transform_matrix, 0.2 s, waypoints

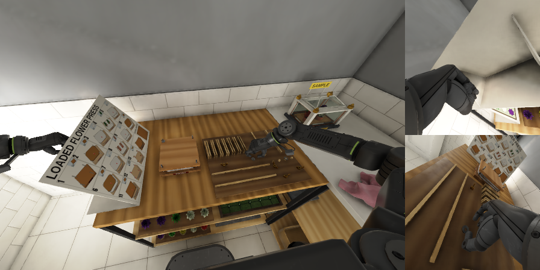R 469 -327 847, 0 0 -100, 24 97 0, 17, tips 14 19 91, 14 60 91, 5 37 62, -8 34 55, -18 33 50. L 548 433 969, 20 -34 -92, -46 80 -39, 0, tips 17 -37 68, 15 -40 104, 5 -37 63, -9 -34 56, -19 -33 51. Base. Head -10 46. Camera 133 -13 1397, 69 -12 -72, -17 -99 0
right matrix: -0.970 0.242 -0.001 0.469 0.242 0.970 0.002 -0.327 0.002 0.002 -1.000 0.847; gripper: 0.017; thumb: 0.014 0.019 0.091; index: 0.014 0.060 0.091; middle: 0.005 0.037 0.062; ring: -0.008 0.034 0.055; little: -0.018 0.033 0.050
left matrix: -0.868 -0.456 0.197 0.548 -0.497 0.799 -0.338 0.433 -0.003 -0.391 -0.920 0.969; gripper: 0.000; thumb: 0.017 -0.037 0.068; index: 0.015 -0.040 0.104; middle: 0.005 -0.037 0.063; ring: -0.009 -0.034 0.056; little: -0.019 -0.033 0.051
base: 0.000 0.000 0.000
head: -0.171 0.798

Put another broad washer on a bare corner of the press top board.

right matrix: -0.968 0.250 -0.003 0.470 0.250 0.968 -0.001 -0.326 0.002 -0.002 -1.000 0.831
left matrix: -0.868 -0.460 0.189 0.548 -0.497 0.800 -0.336 0.433 0.003 -0.386 -0.923 0.969; gripper: 0.001; index: 0.015 -0.040 0.105; little: -0.019 -0.032 0.052
base: 0.000 0.001 0.000
head: -0.160 0.798
